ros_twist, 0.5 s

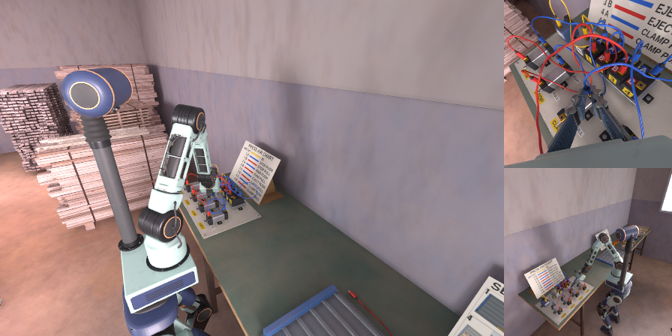R 364 416 100, 30 57 -77, 88 -48 0, 13. Base. Camera -15 -695 818, 45 78 -43, 86 -50 -2

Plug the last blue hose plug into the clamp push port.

twist: {linear: {x: 0.005, y: 0.000, z: -0.013}, angular: {x: 0.00, y: 0.00, z: 0.00}}
gripper: {position: 0.007}
cmd_vel: {linear: {x: 0.000, y: 0.000}, angular: {z: 0.000}}
